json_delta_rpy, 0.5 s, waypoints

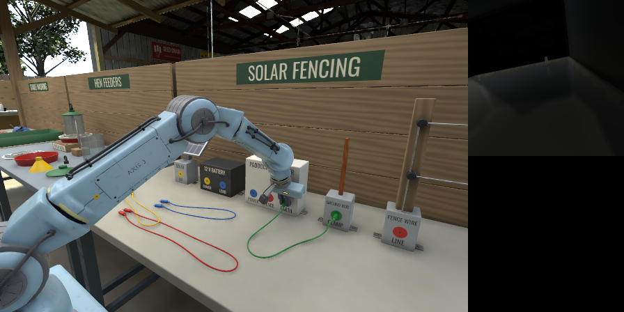R 741 -193 59, 36 0 -93, -1 -100 0, 11. Base. Camera 12 -487 427, 79 55 -25, 57 -82 0

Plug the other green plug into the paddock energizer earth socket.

{"arm": {"position": {"x": -0.7, "y": 0.3, "z": 3.0}, "rotation": {"roll": -0.1, "pitch": -0.3, "yaw": 0.5}, "grip": 0.37}, "base": {"forward": 0.0, "left": 0.1, "turn_left": 0.0}}
